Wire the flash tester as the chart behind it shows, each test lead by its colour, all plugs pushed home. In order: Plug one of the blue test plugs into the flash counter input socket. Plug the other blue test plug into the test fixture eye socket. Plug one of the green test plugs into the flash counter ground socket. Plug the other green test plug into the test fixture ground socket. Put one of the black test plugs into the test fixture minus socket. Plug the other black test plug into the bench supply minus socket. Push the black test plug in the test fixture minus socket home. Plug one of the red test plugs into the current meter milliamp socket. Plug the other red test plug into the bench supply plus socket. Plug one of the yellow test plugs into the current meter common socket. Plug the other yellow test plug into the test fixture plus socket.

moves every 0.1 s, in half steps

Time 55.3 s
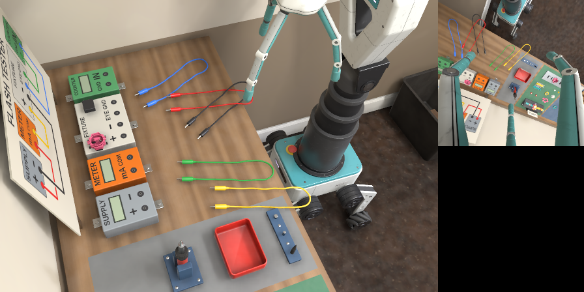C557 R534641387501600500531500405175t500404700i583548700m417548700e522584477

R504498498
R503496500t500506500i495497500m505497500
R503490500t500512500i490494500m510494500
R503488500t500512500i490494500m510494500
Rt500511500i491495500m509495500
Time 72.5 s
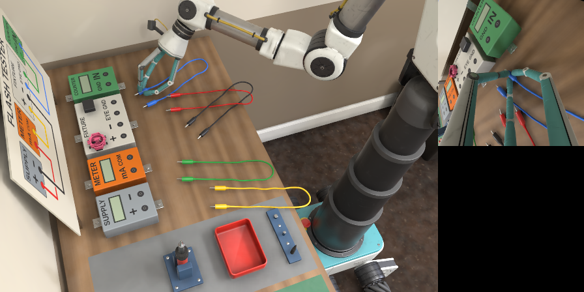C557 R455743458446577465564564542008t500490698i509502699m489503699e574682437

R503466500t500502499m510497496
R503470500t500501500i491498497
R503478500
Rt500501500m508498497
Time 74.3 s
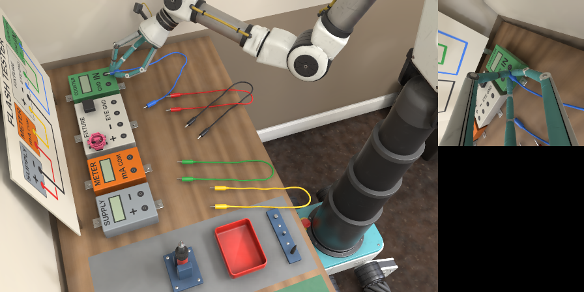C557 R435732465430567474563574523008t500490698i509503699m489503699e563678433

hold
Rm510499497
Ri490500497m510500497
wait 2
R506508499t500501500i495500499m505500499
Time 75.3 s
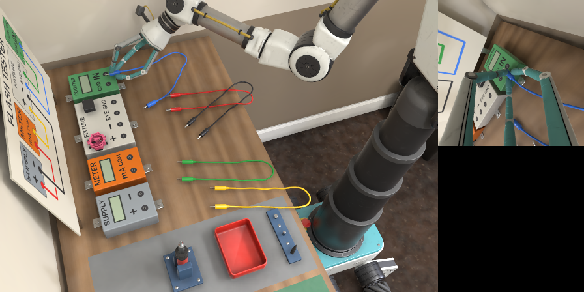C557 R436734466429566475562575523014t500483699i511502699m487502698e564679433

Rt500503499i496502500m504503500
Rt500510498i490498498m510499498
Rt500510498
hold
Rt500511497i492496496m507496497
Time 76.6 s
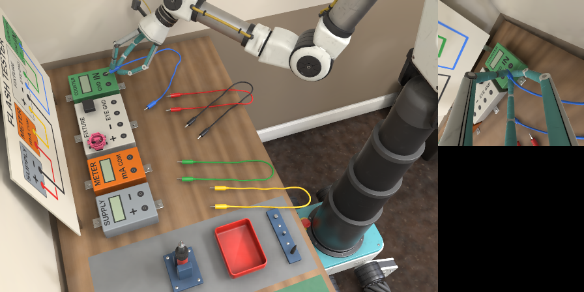C557 R437729465434572478563568537008t500486698i507503698m491504698e564679434

R491474496554464481500
R489476494554462478500
R487476498552458477500t500513496i481489491m518489492
R485476496548456476500
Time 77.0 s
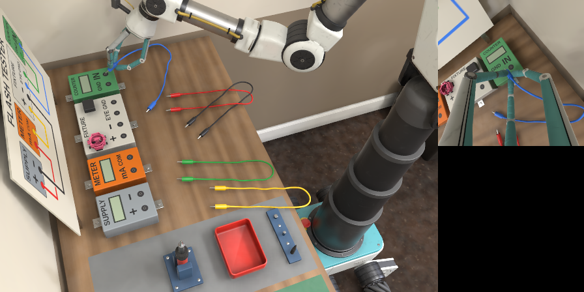C557 R436725466449585491557541571008t500486698i507503698m492505698e558677440

R485478496545454473500
R484480495543454472500
R482482494541452468500e430458540
R481484496540452467500e426450535
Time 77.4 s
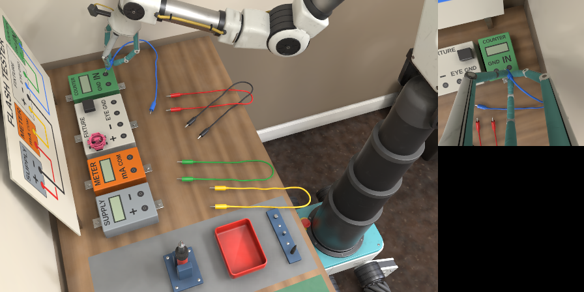C557 R433723466465594504536509593008t500486698i507503698m491504698e547671447

R480486497536452465500
R481490496532452464500
R481490496528454466500i481490491m519490492
R484492495523458470500
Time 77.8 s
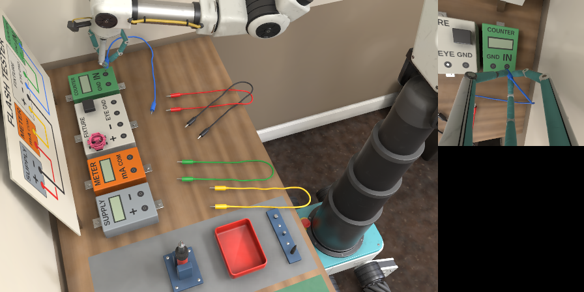C557 R430722466484597517506483598008t500486698i507503698m491504698e533660449

R488492496518466473500
R490494497512472477500
R494494498508482486500
R500496497503492492500
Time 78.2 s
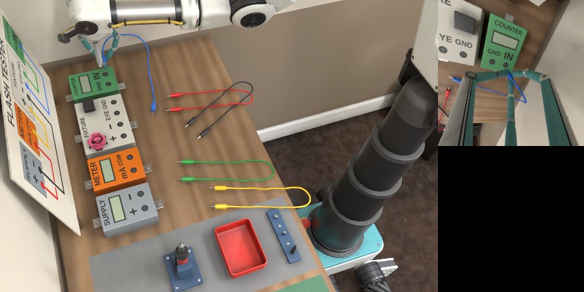C557 R428721467495597524484475596008t500486698i507504698m491505698e524652448

R504496498
hold
hold
R498506489516500502500
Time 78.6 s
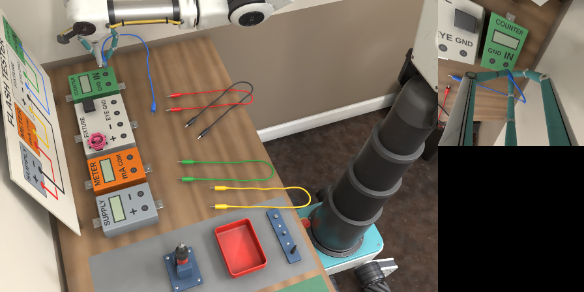C557 R428721466496597525483475595008t500486698i507504698m491505698e523651447

R495516484530500503500i480490491m520490491
R496520482528500503500
R499514492
R504510498
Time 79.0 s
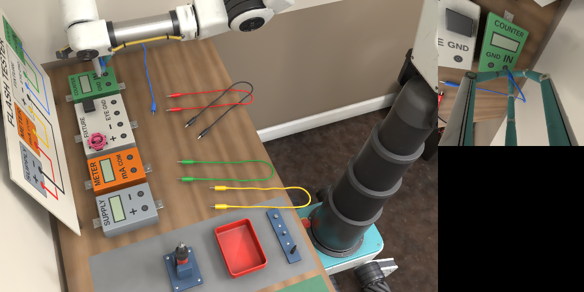C557 R427724465495592538483461591008t500486698i506504698m492505698e523651442

R504508501
R503506500
R503504500
R504502498
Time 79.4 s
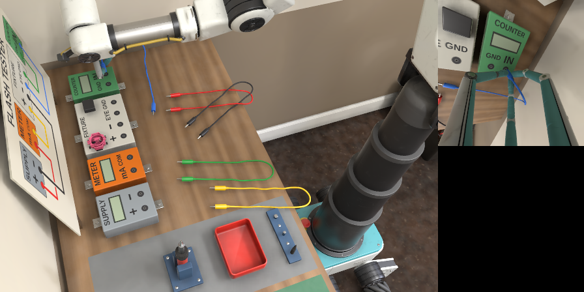C557 R427726465495592538483461591008t500486698i506504698m492505698e522651442

R504502498
Rt500507499i488494495m514493495
hold
Rm514493494
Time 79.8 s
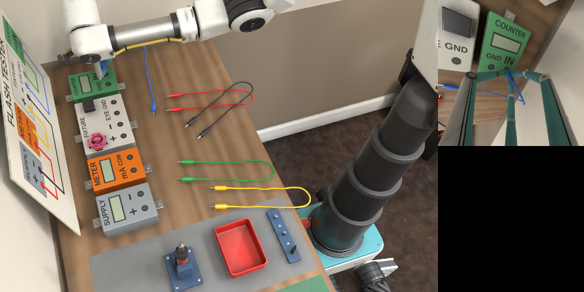C557 R427727465495592538483461591008t500486699i505504698m492505698e522651442

Rt500509497i487493494m515492493
Rt500511496i485492493m516491492
R503500500t500515495i480488490m522487490
R503506500m521488490
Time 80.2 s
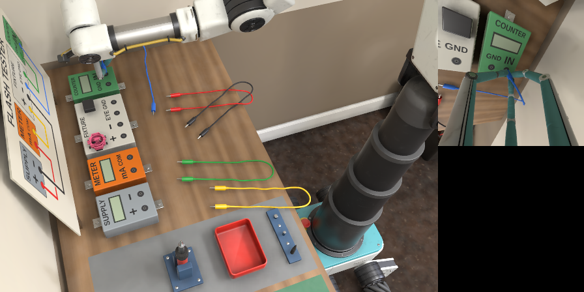C557 R427727465494592538483461591007t500486699i505504698m492505698e522651442

R503512500t500516494i478487489m524486488
R504516501t500519493i475485487m527484486
R507514500t500522491i472483484m530482483
R507514500t500522491i471482483m531480482
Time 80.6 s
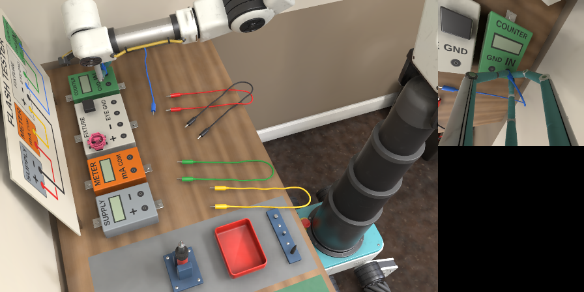C557 R427729465494592538483461591006t500488698i505505697m493506698e522650441

R507516500t500521492i471481483
R507518500
R507516500
hold
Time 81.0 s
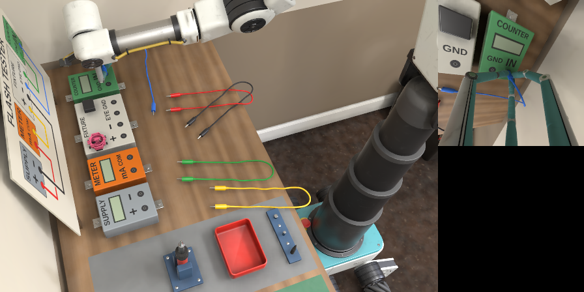C557 R427730465494592538484461591006t500488698i505505697m493506698e522651441

hold
R506504499t500525490i466477478m536475477
R503498500t500524490i468479480m534477479
R501496498t500508497i488492495m512492495
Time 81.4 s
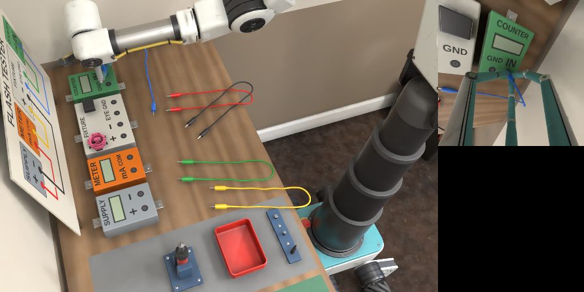C557 R427730465494592538483461591006t500488697i504505697m493506698e522650441

Rt500499500i501500500m500501500
Rt500499500i501501500m499501500
R504498498t500499500i502501500m499501500
Rt500498500i502501500m499500500
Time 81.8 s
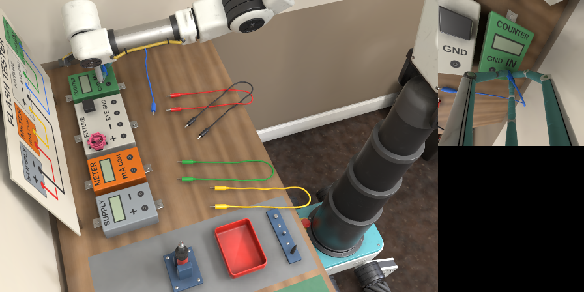C557 R427730465495592538483462591011t500486698i507506698m490508698e522650441

Rt500495500i506503500m495502500
Rt500493501i509504501m493502500
Rt500495501i508503501m494502501
Rt500499501i505501501m496501501
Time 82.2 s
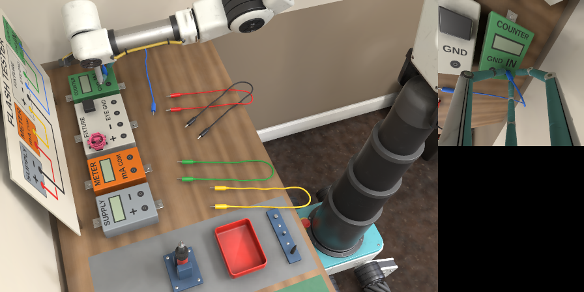C557 R427730465495592538483461591027t500479699i516510699m484510699e522650441

R504490498i501500501m499500501
R505468496t500503500i496497499m505497499
R504442495t500515495i480488492m521488492
R504422495t500502500i496497499m504497499
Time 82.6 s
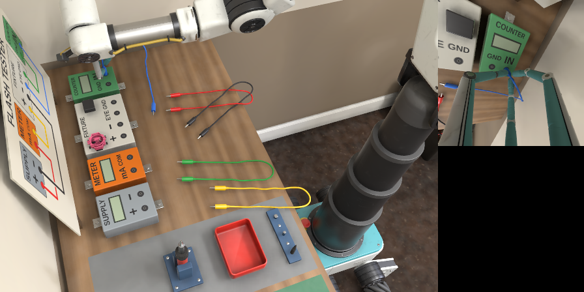C557 R427724464494592538484461591004t500489696i505503695m493504696e523651442

R505416496t500496502i508504503m492504503
R504410498t500492503i512508504m489507503
R506418499i506504502m493505502e486486515
R503444500m499501500
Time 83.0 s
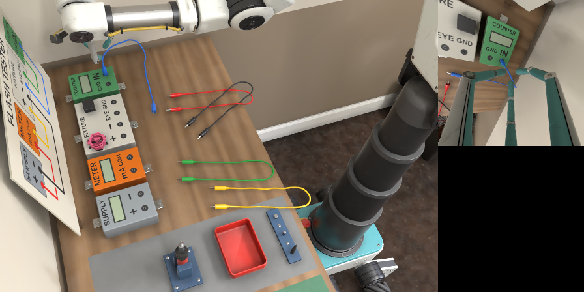C557 R427709464494592538484461591027t500481699i517510700m482511700e523651444

hold
R504492498
hold
hold
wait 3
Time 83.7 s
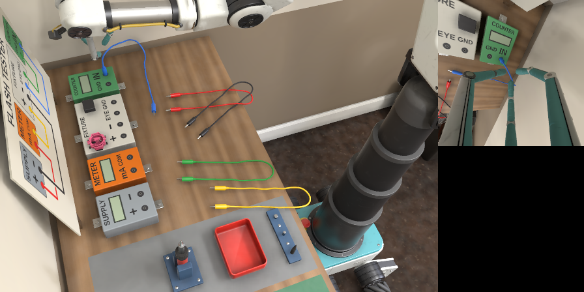C557 R427708464495592538483461591026t500481699i517510700m483510699e522650445

R504498498
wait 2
R506498499
R510508497496502499500
R519528494486504499500
R533548490474506498500e518518526
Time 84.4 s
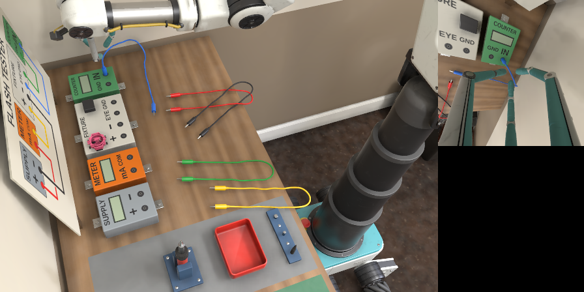C557 R429710464495593535484465592026t500481699i517510700m483510699e523651445

R545564486461508498500e532528544
R556568482451510499500e544534555
R565566476443512500500e553538559
R569554471440514500500e564538565
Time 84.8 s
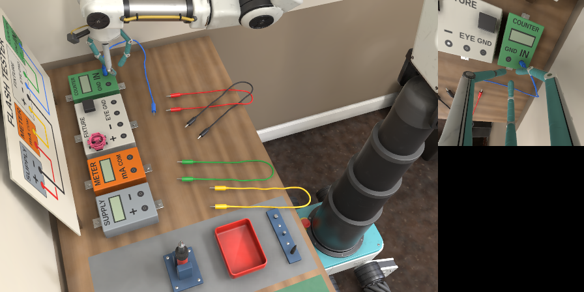C557 R438723459498600508490492599026t500481699i517510700m483510699e531658454

R572536471437516501500e569536571
R572514471436514502500e572530574
R569490474438512503500e575524573
R565470476442510504500e573518572
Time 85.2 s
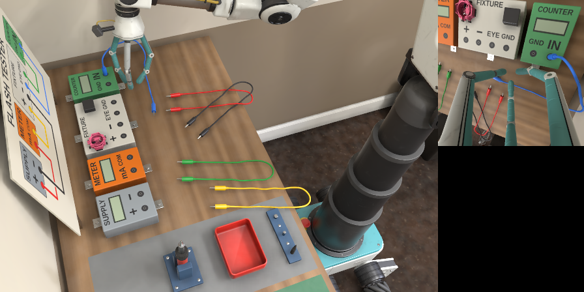C557 R450727451495595469499530595026t500481699i517510700m483510699e546665467

R567456480448510503500e570512567
R568452486454510498500e566506559
R566456492462508494500e557502550
R557464497470506493500e544500538
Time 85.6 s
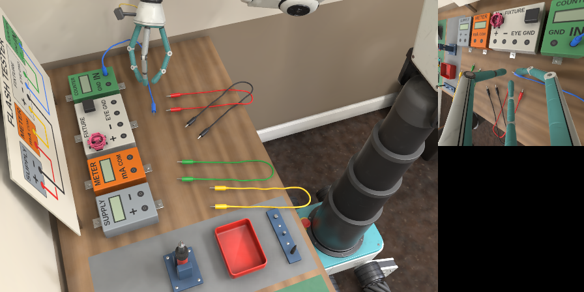C557 R462719447492582444505557582026t500481699i517510700m483510699e559668478

R541474498482504494500e531500526
R524484498490502497500e515498514
hold
R506496499498500499500
